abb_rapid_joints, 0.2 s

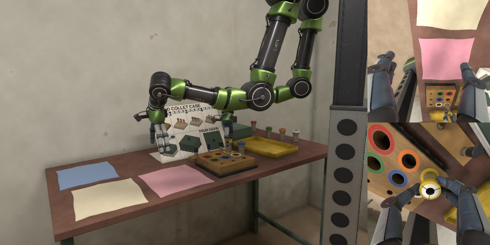R joints -31 1 90 40 -83 101, 391 46 97, -1 0 -100, 31 -95 -1, 28, tips 0 -22 145, 12 22 146, -12 23 146. L joints 43 11 95 38 -93 111, 467 492 193, 0 0 -100, 85 -53 0, 126, tips 0 75 145, 12 -74 147, -12 -74 147. Torso joints 832. Base. Camera -179 1237 474, 56 -80 -20, -82 -57 -4
T_ROB_R: MoveAbsJ [-30.7,1.0,90.4,39.6,-83.3,100.8], vmax, fine, tool0;
T_ROB_R: g_MoveTo 28.0;
T_ROB_R: Set_thumb [0.0,-22.2,144.9];
T_ROB_R: Set_index [11.5,22.4,146.4];
T_ROB_R: Set_middle [-11.5,23.4,146.4];
T_ROB_L: MoveAbsJ [43.4,10.7,94.7,38.4,-92.6,110.9], vmax, fine, tool0;
T_ROB_L: g_MoveTo 126.1;
T_ROB_L: Set_thumb [0.0,75.2,145.4];
T_ROB_L: Set_index [11.5,-74.1,146.5];
T_ROB_L: Set_middle [-11.5,-74.1,146.5];
Set_torso [832.3];
Set_base [0.0,0.0,0.0];

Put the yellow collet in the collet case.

T_ROB_R: MoveAbsJ [-30.7,1.1,89.3,39.7,-82.4,100.1], vmax, fine, tool0;
T_ROB_R: g_MoveTo 12.5;
T_ROB_R: Set_thumb [0.0,-16.0,143.0];
T_ROB_R: Set_index [11.5,17.7,145.2];
T_ROB_R: Set_middle [-11.5,16.9,144.5];
Set_base [0.0,-0.1,0.0];
